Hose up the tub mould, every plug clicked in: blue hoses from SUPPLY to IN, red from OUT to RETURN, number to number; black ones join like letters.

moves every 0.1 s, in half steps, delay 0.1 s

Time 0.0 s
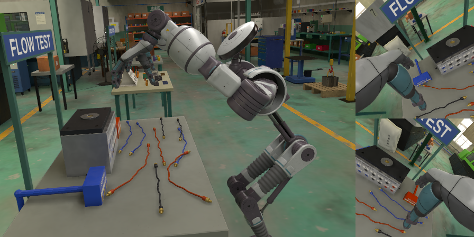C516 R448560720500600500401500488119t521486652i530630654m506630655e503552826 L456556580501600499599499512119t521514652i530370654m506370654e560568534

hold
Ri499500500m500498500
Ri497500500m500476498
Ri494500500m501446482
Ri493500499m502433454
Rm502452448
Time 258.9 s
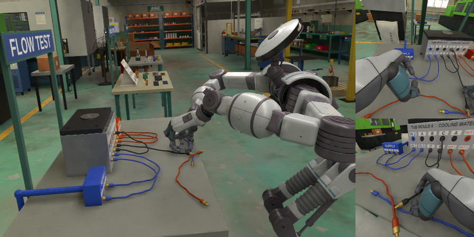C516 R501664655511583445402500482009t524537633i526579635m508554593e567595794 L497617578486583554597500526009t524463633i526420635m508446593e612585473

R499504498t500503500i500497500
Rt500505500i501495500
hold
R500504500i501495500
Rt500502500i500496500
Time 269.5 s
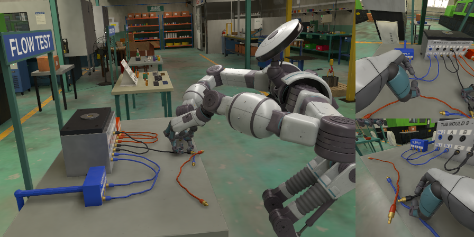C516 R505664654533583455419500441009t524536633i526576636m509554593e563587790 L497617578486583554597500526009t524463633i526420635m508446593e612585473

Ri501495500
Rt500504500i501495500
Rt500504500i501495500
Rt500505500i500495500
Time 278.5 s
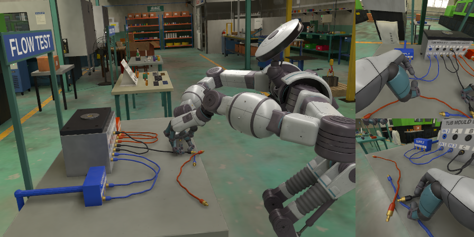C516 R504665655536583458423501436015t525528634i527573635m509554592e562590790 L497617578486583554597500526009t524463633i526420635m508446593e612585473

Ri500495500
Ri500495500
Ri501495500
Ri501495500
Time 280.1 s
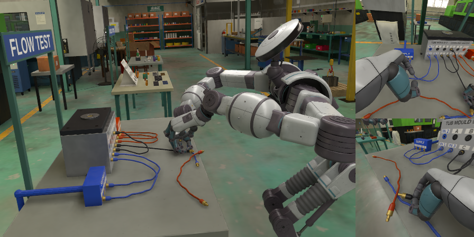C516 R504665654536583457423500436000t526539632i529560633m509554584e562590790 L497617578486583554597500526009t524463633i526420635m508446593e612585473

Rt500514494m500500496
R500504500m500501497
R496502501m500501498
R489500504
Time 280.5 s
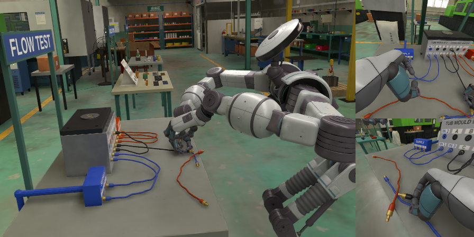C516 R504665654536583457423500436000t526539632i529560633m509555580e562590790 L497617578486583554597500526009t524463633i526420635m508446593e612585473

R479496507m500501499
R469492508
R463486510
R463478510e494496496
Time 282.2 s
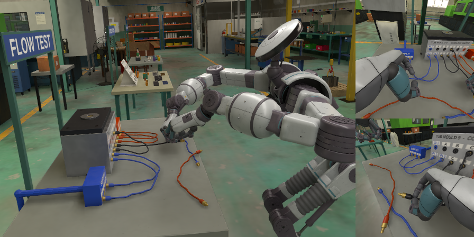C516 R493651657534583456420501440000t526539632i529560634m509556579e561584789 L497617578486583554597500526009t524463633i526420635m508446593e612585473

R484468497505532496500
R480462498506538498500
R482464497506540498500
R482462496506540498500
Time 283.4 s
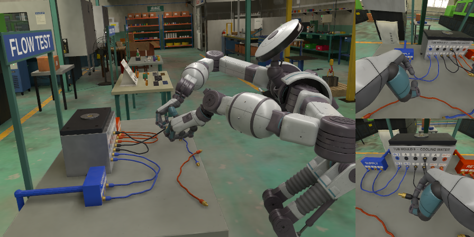C516 R481629655502585448402512515000t526539632i529560634m509556579e557561782 L497617578486583554597500526009t524463633i526420635m508446593e612585473

R479468492504540494500
R477472493503542495500
R472482492502542493500
R466488492502540493500
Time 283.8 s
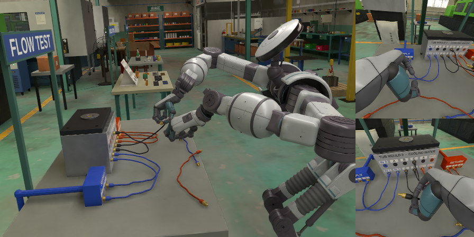C516 R476623654491586450410515542000t526539632i529560634m509556579e551555774 L497617578486583554597500526009t524463633i526420635m508446593e612585473

R461496490502540493500e460480444
R460498488501540496500e461480441
R461500490501540496500e463482439
R461500490500540494500e463490441
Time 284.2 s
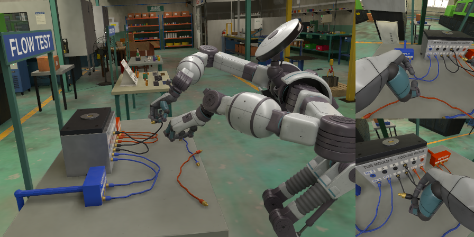C516 R468622652482586453426519565000t526539632i529560634m509556579e544551763 L497617578486583554597500526009t524463633i526420635m508446593e612585473

R459502490500540494500e463494439
R461504490498540494500e465496438
R461508490499542496500e467496437
R461510490499542496500e466502435
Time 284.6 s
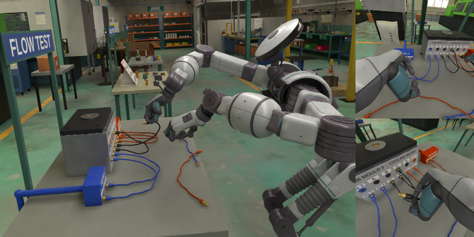C516 R460623651473587458448523582000t526539632i529560634m509556579e537551751 L497617578486583554597500526009t524463633i526420635m508446593e612585473

R461510490499540496500e469504439
R463514489496540495500e472506440
R463514489497540497500e472512442
R461512490497540497500e473518444
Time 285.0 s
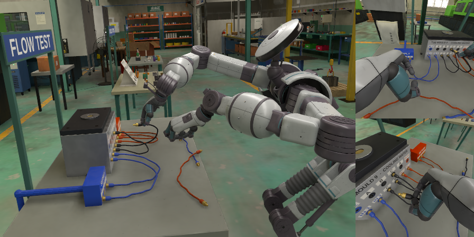C516 R452626649465587465474527593000t526539632i529560634m509556579e531552739 L497617578486583554597500526009t524463633i526420635m508446593e612585473

R459518490497536497500e475518445
R455528492497530497500
R449534492497522499500
R448540494500516500500
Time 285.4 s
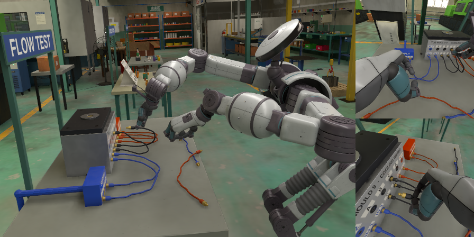C516 R444629647460587471494529596000t526539632i529560634m509556579e527555731 L497617578486583554597500526009t524463633i526420635m508446593e612585473

R452540495
R459534497
R472520499
R485510499
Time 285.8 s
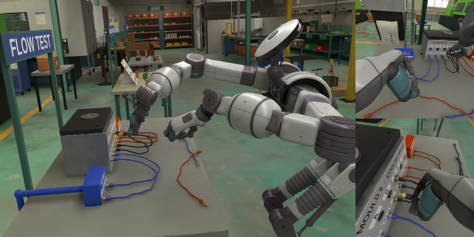C516 R434637646459588474502529596000t526539632i529560634m509556579e523561723 L497617578486583554597500526009t524463633i526420635m508446593e612585473

R494502500
R498502501
hold
hold
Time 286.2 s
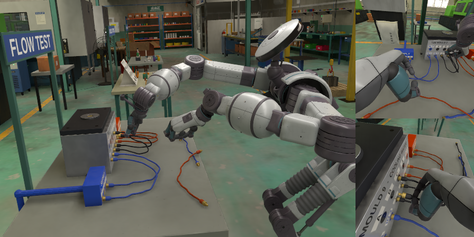C516 R432638646459587474501529596000t526539632i529560634m509556579e523563722 L497617578486583554597500526009t524463633i526420635m508446593e612585473

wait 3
R493502498
R486504496
R481508494498500501500
R479508492
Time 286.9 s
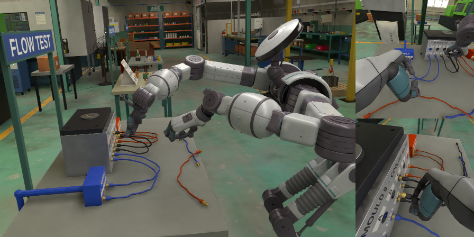C516 R431638646459587474501529596000t526539632i529560634m509556579e522563721 L497617578486583554597500526009t524463633i526420635m508446593e612585473

R480504496
R484500497
R489498497
R493500498500500500500
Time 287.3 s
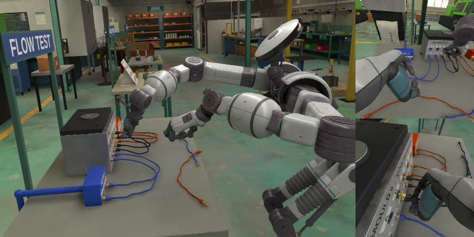C516 R427639645459587473501530595000t526539632i529560634m509556579e522565718 L497617578486583554597500526009t524463633i526420635m508446593e612585473

hold
R496500501
hold
hold
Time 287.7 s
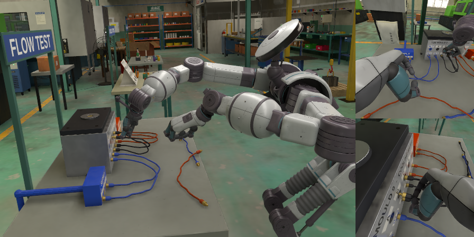C516 R426639645459587473501530595000t526539632i529560634m509556579e521565717 L497617578486583554597500526009t524463633i526420635m508446593e612585473

hold
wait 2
R496496501
R494492502
R491490503
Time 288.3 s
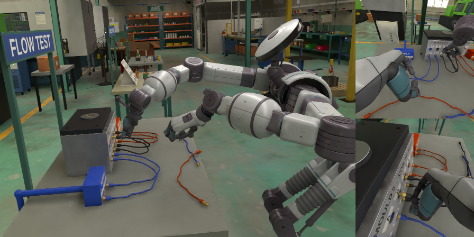C516 R426639645459587473501530595000t526539632i529560634m509556579e521565717 L497617578486583554597500526009t524463633i526420635m508446593e612585473

R484492503
R479496501
R477496499
R477496499
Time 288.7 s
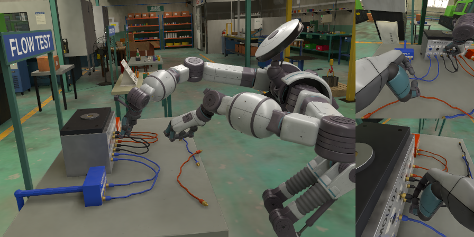C516 R424638645459587473501530595000t526539632i529560634m509556579e521565716 L497617578486583554597500526009t524463633i526420635m508446593e612585473

R478496499
hold
hold
hold
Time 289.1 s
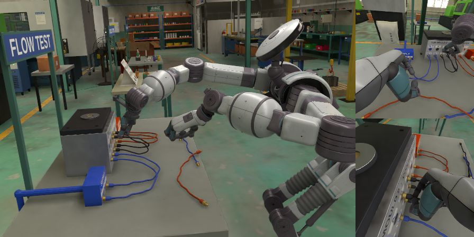C516 R424638645459587473501530595000t525540632i529561634m509556579e521566715 L498617578486583554597500526009t524463633i526420635m508446593e612585473

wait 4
R487496500
R494496502
R501496502
R505496503
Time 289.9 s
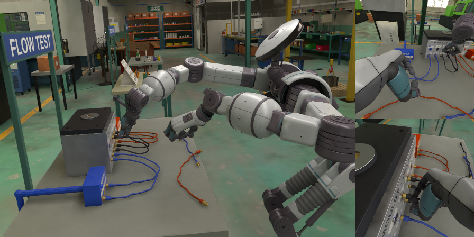C516 R424638645458587473501530595000t525540632i529561634m509556579e521565716 L497617578486583554597500526009t524463633i526420635m508446593e612585473

R506496500
hold
hold
R503498501
hold
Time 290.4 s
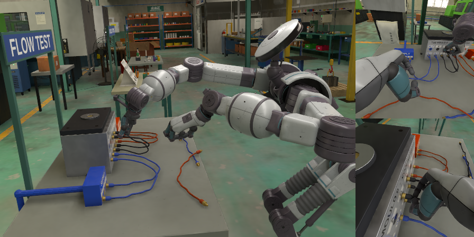C516 R424638645459587473501530595000t525540633i529560634m509556579e521565717 L497617578486583554597500526009t524463633i526420635m508446593e612585473

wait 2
Rt500512494i502490492m500499501 L503498489
R502498499t500506497i500501497m500499506 L504496475500498500500
Rt499499501i498514501m500500507 L508494453500494500500
R503496501t499497501i497518501m500498510 L510492435500492500500
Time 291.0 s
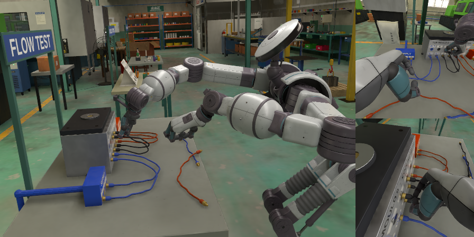C516 R424638645459587473501530595000t525540632i528565633m509555584e521565716 L497617573485583554596500527009t524463633i526420635m508446593e616586472

R506490504t499496501i497517502m499499509 L514492415500492500500
R510484505i498513501 L515490405500490500500
R522472503500496500500i499509501 L515488398500490500500
R535462497500490500500 L515488398500490500500e575522503
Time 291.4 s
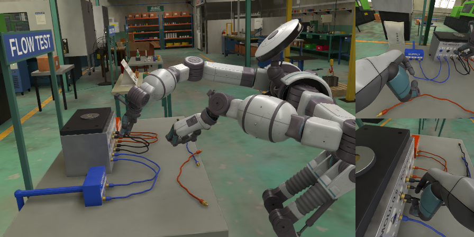C516 R426635645459587473500530595012t524537633i525584635m508554592e522563719 L500615555481583553594500534009t524463633i526420635m508446593e631589471

R550454485503482501500i500499500e515460531 L514488396500490500500e568524503
R565454472505474503500i500495500e519454532 L515490398500490500500e561526507
R575458458505466503500e519456532 L514490396500488500500
R580466448505462503500t500501500i500496500e516462524 L515492398500488500500
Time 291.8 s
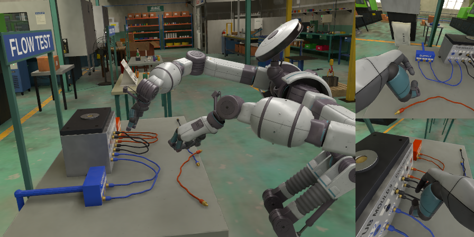C516 R439626640462587469484527595011t524536633i526581636m508554592e525555725 L503612534477583551592500540009t524463633i526420635m508446593e644593472

R577474439503460503500i500498500 L514490409498490501500
R572482432503458503500 L510492423497492499500
R570492424503458503500 L506494443499494498500
R566494419504458505500 L503496463500496500500
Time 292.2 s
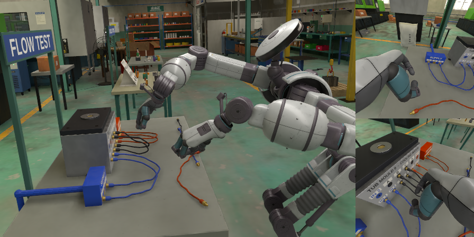C516 R454622627469587461457523587009t524537633i526580636m508554592e527550727 L505611518475583550589500545009t524463633i526420635m508446593e651595473

R565500415504460505500 L502500480
R564500413502460506500
R565502415501458504500e498490475
R563500416501458504500
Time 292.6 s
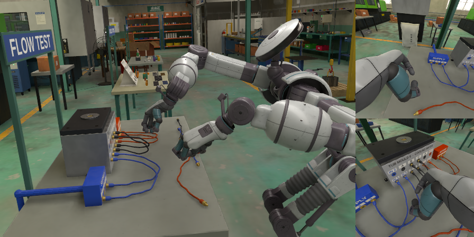C516 R467622609477587456433519572009t524537633i526580636m508554592e527548722 L505611515474583550589500546009t524463633i526420635m508446593e652595474

R563500416500458506500
R563500416500460506500
R563500416500460506500
R562500414500458506500
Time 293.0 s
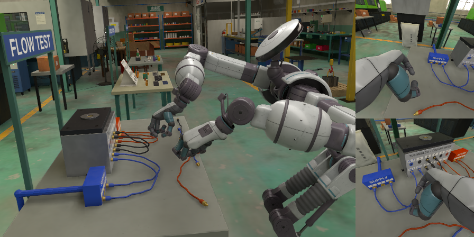C516 R480621592486587452415515551009t524537633i526580636m508554592e526547716 L505611515474583549589500546009t524463633i526420635m508446593e652595474

R564502413497458505500e494502470
R563502416497458505500
R563500416497460505500
R564500413497460505500
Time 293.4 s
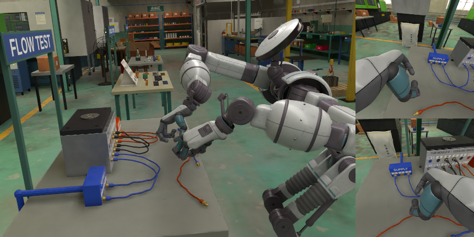C516 R494622575497586449404511525009t524537633i526580636m508554592e525548709 L505611515474583549589500546009t524463633i526420635m508446593e652595474

R564500413496458506500
R562504414496458506500e494512462
R558512420496458506500e493518460
R557522424496460506500e491526461
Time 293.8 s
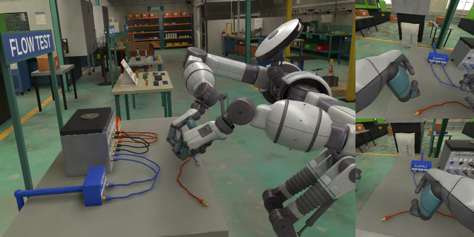C516 R507622558508585449400507496009t524537633i526580636m508554592e523550700 L505611515474583549589500546009t524463633i526420635m508446593e652595474

R549542433493460504500e487544468
R546560441493460504500e486554471
R537578448493460504500e484570476
R534586451495460504500e478614484 Le496508501
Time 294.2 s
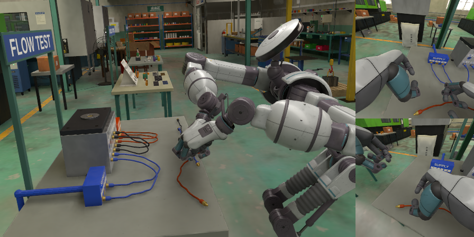C516 R517633545519584450405503468009t524537633i526580636m508554592e521560694 L505611515474583549589500546009t524463633i526420635m508446593e652595474

R525588456494466502500e479644494
R516588461496474501500e485656494
R504570467496482501500e496630493
R498558475498490501500e501608491
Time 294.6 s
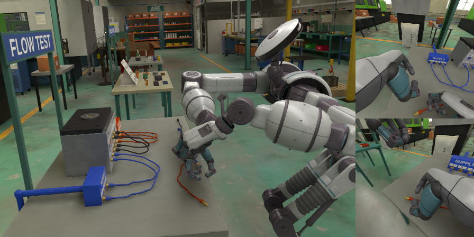C516 R522649537528584453413501450009t524537633i526580636m508554593e518587691 L505611515474583549589500546009t524463633i526420635m508446593e652596474

R492534484e503576497
R495520491e504552499
R495508497e503528501
hold
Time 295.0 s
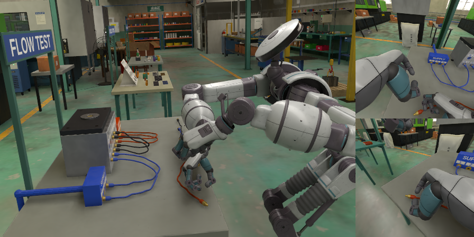C516 R520653535528583452414500449009t524537633i526580636m508554593e519598690 L505610515474583549589500546009t524463633i526420635m508446593e652595474

R500502500
hold
hold
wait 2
R496510499500498500500e501514504
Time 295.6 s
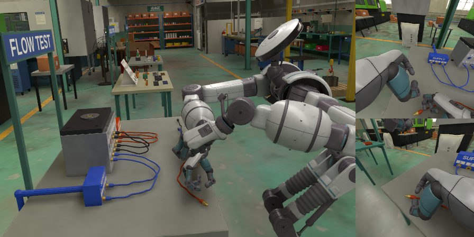C516 R520654535528583452414500449009t524537633i526580636m508554593e519598690 L505611515474583549589500546009t524463633i526420635m508446593e652595474

R489520499500496500500e503532503
R482536497499492498500e508556504
R480544496499492498500e511568501
R481546494499494498500e515576499
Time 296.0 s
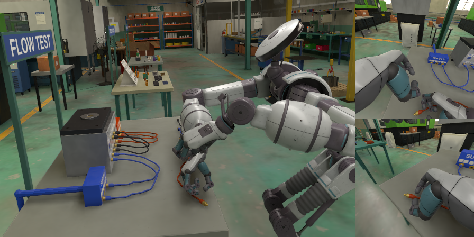C516 R517660534531583454416500445009t524537633i526580636m508554593e520607691 L505610515474583549589500546009t524463633i526420635m508446593e652595474

R485538492500496500500e515572495
R491526491e515558495
R496516493e511540496
Re508524497
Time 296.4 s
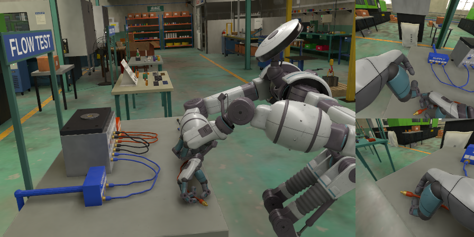C516 R515665533532583454417501444009t524537633i526579635m508554592e523619689 L505610515474583549589500546009t524463633i526420635m508446593e652595474

hold
hold
hold
Ri500498500
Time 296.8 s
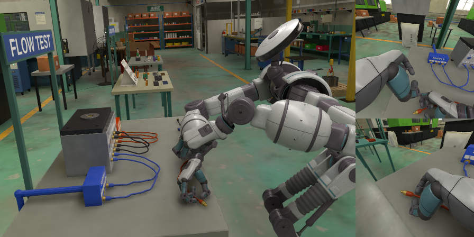C516 R515665533532583454417500444009t524537633i526579635m508554592e523620689 L505610515474583549589500546009t524463633i526420635m508446593e652595474

R499504498t500503500i501495500
hold
Rt500504500i501495500
Ri500495500
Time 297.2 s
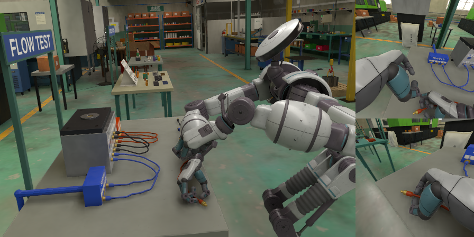C516 R515665532532583454417500444004t525540633i527574635m508554592e523620689 L505611515474583549589500546009t524463633i526420635m508446593e652596474

Rt499503500i500495500
Rt499503500i500495500
Rt499503500i501495500
Rt499504501i500495500
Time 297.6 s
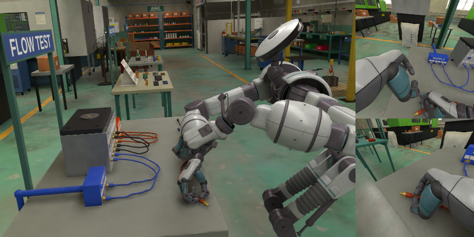C516 R515665532532583454417500444000t525543633i527569636m508554592e523620689 L505610515474583549589500546009t524463633i526420635m508446593e652596474

Ri500495500
Rt499504500i501494499
Rt500503498i501495497
Rt500510495i502490494m500500497
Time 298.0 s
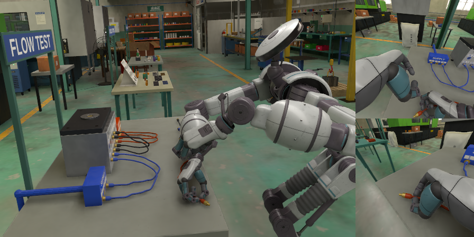C516 R515665533532583454417500444000t525544634i527567637m508554592e523620689 L505610515474583549589500546009t524463633i526420635m508446593e652596474

Rt501516492i503485490m501500496
Rt501517492i503484490m501500496
R500500500m500500496
R500494500m500500496
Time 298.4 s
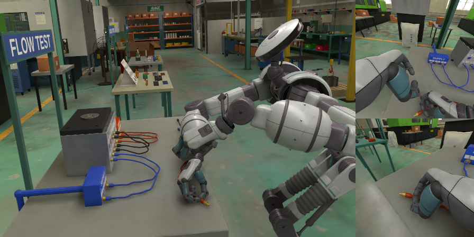C516 R515665532532583454417500444000t525546633i529565636m509554588e523620689 L505610515474583549589500546009t524463633i526420635m508446593e652596474

R500484500m500500496
R500468500t501513494i502487492m500500496
R500456500t500509496i501490494m500500496
R500450500t500507497i501492496m500500496
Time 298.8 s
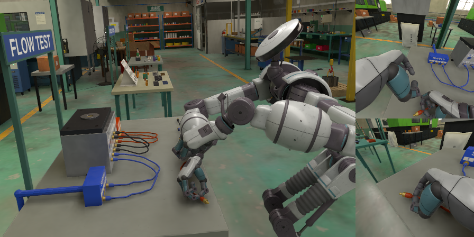C516 R515660532531583454417500444000t525546633i528565636m509554582e522617689 L505611515474583549589500546009t524463633i526420635m508446593e652596474

R500454500
R500466500m500501498
R499478498i502492495
R499488498m500502499
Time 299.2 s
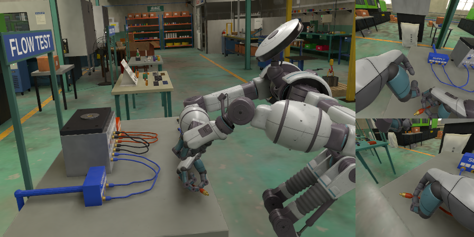C516 R515652532532583454417500444000t525545633i528566636m509555579e521613689 L505611515474583549589500546009t524463633i526420635m508446593e652596474

Rm500501499
hold
hold
R497488505500502500500
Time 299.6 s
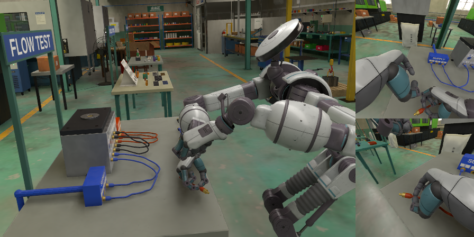C516 R515652532532583454417500444000t525545633i529566636m509556578e521612689 L505611515474583549589500546009t524463633i526420635m508446593e652596474

R495474510500506500500
R489448518500510500500
R486430528500512500500
R480406534500516500500t500508496i501491495
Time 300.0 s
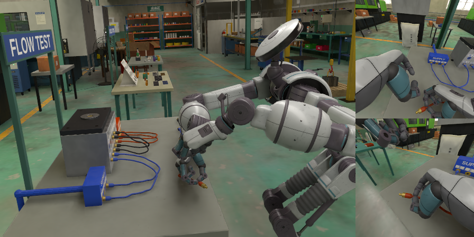C516 R513643536529583452414500449000t525545633i529566636m509556578e520608692 L505611515474583549589500546009t524463633i526420635m508446593e652596474

R479396539500518500500i501492495
R477388539501520502500i501491495
R478390541501520502500t500510495i501490493
R477388539500520500500t501512494i502488492
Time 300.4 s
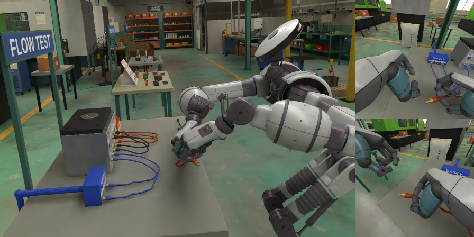C516 R508622544522583448408500461000t525546633i528566636m509556578e518596698 L505611515474583550589500546009t524463633i526420635m508446593e652596474

R478388541500520500500t501513494i503487492
R476388542502520499500t501514493i503486491
R478388541502520499500t501516492i503484490
R477388539500520500500
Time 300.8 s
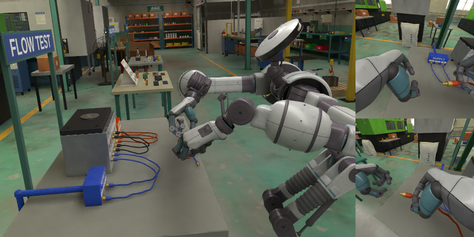C516 R504602551515583446404500473000t525546633i528565636m509556578e518586701 L505611515474583549589500546009t524463633i526420635m508446593e652596474

R477388539501520502500
R477390539501520502500
R477388539502522499500
R477388539502522499500
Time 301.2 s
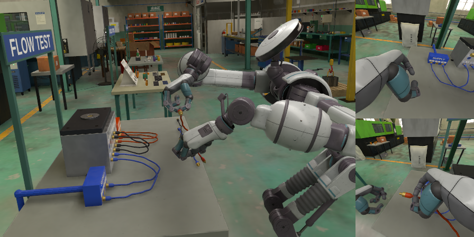C516 R498577560506583444401500489000t525546633i529565636m509556578e519568705 L505611515474583549589500546009t524463633i526420635m508446593e652596474

R477388539500520500500
R480388540501520502500
R478388541500520500500
R478388541501520502500
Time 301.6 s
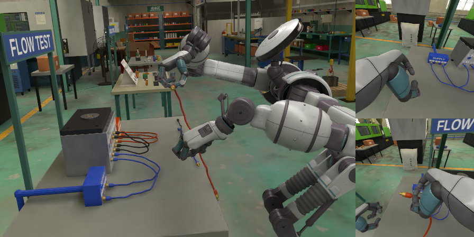C516 R494558567499583444400500501000t525546633i529565636m509556578e522557706 L505611515474583549589500546009t524463633i526420635m508446593e652596474

R476392542500520500500
R474404549502518499500
R473422559502516499500
R470450575501512502500
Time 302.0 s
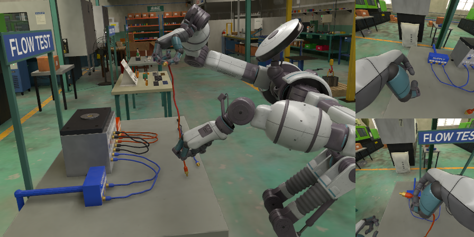C516 R488536578492583445401500515000t525546633i529565636m509556578e527542708 L505611515474583549589500546009t524463633i526420635m508446593e652596474

R467474591
R463494605500504500500
R463506609500504500500
R465512609502510499500
